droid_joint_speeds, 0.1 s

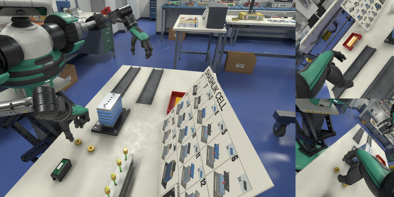R joints 99 72 -96 118 122 -69 -70, 374 -179 62, 0 1 -100, -30 95 0, 49, tips 15 15 124, 24 79 125, 7 79 125, -10 41 66, -22 39 60. L joints 107 98 -80 131 88 -70 23, 415 322 182, 0 0 -100, -98 21 0, 77, tips 15 -1 124, 24 -93 125, 7 -93 126, -10 -40 66, -22 -39 59. Torso joints 229. Base. Camera 777 -516 496, -30 78 -54, 93 36 0

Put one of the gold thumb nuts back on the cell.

[-0.09, -0.02, -0.04, 0.00, -0.07, 0.10, -0.04, 0.49, 0.000, 0.000, 0.000, 0.000, 0.000, 0.000, 0.000, 0.000, 0.000, 0.000, 0.000, 0.000, 0.000, 0.000, 0.000, 0.00, 0.00, 0.00, 0.00, 0.00, 0.00, 0.00, 0.20, 0.000, 0.000, 0.000, 0.000, 0.000, 0.000, 0.000, 0.000, 0.000, 0.000, 0.000, 0.000, 0.000, 0.000, 0.000, 0.000, 0.000, 0.000, 0.00]
